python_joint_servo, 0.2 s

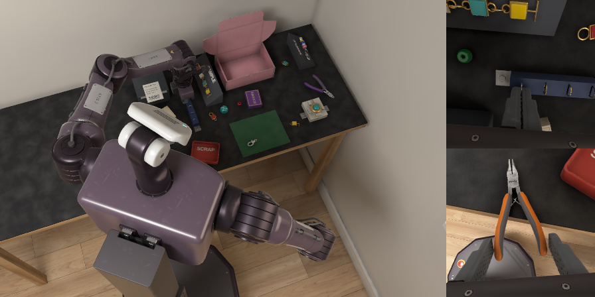R joints 16 40 -81 116 -9 -52 -139, 270 25 7, 29 41 -87, 82 -58 0, 70. L joints 80 16 -114 50 -63 9 -103, 592 170 39, 0 0 -100, -78 -62 0, 0. Torso joints 859. Base. Camera -263 -248 1521, 43 13 -90, 33 -95 2
right.servo_j([0.281, 0.695, -1.420, 2.029, -0.153, -0.912, -2.420])
right.gripper.move(0.070)
left.servo_j([1.390, 0.274, -1.985, 0.870, -1.098, 0.154, -1.802])
left.gripper.move(0.000)
torso.move(0.859)
base.move(0.000, 0.000, 0.000)

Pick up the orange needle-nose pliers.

right.servo_j([0.281, 0.695, -1.422, 2.029, -0.150, -0.913, -2.421])
left.servo_j([1.411, 0.299, -1.977, 0.920, -1.112, 0.143, -1.794])
